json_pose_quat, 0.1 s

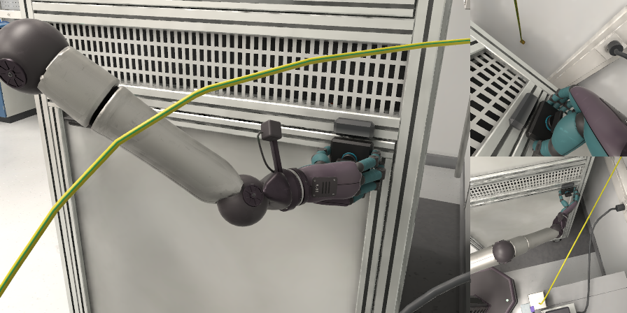R 809 -271 1220, 71 71 0, 71 -71 1, 66, tips 15 8 125, 21 89 126, 4 89 125, -13 89 122, -27 87 109. Camera 350 -910 1529, 33 86 -38, 93 -36 0
{"arm": {"position": [0.809, -0.271, 1.220], "rotation": [0.267, -0.653, -0.274, -0.653], "gripper": 0.066, "thumb": [0.015, 0.008, 0.125], "index": [0.021, 0.089, 0.126], "middle": [0.004, 0.089, 0.125], "ring": [-0.013, 0.089, 0.122], "little": [-0.027, 0.087, 0.109]}}

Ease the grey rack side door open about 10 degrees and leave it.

{"arm": {"position": [0.806, -0.275, 1.220], "rotation": [0.267, -0.653, -0.269, -0.656], "gripper": 0.051, "thumb": [0.017, 0.039, 0.120], "index": [0.020, 0.073, 0.125], "middle": [0.004, 0.080, 0.125], "ring": [-0.012, 0.085, 0.122], "little": [-0.027, 0.088, 0.109]}}
